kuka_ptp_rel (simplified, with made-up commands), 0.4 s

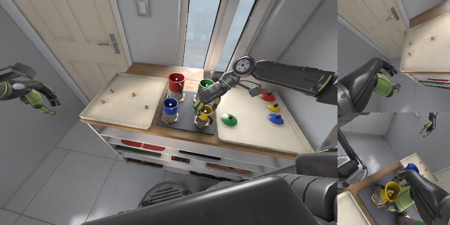R joints 106 70 -110 107 127 -65 -64, 396 -251 100, -1 -1 -100, -2 100 0, 55, tips 14 10 125, 24 80 126, 7 80 126, -10 40 66, -22 39 60. L joints 103 77 -83 121 73 -82 54, 446 335 204, 1 -1 -100, -99 -17 0, 31, tips 16 -24 124, 23 -69 125, 6 -70 125, -10 -40 66, -21 -39 59. Torso joints 408. Base. Camera 97 -15 502, 62 -13 -77, -20 -98 0

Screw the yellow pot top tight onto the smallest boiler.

R: PTP_REL {A1 8.69, A2 8.05, A3 -7.68, A4 15.14, A5 -26.83, A6 14.84, A7 50.42}
R: GRIP(37.1)
R: SET_thumb({thumb_x 2.1, thumb_y 15.8, thumb_z -2.3})
R: SET_index({index_x -1.1, index_y -10.2, index_z -1.4})
R: SET_middle({middle_x -0.6, middle_y -9.1, middle_z -1.8})
R: SET_ring({ring_x 0.2, ring_y 0.1, ring_z -4.1})
R: SET_little({little_x 1.0, little_y 0.0, little_z -3.3})
L: PTP_REL {A1 0.17, A2 -0.18, A3 0.11, A4 -0.31, A5 0.22, A6 -0.20, A7 -0.19}
L: GRIP(30.4)
SET_torso({t1 -2.1})
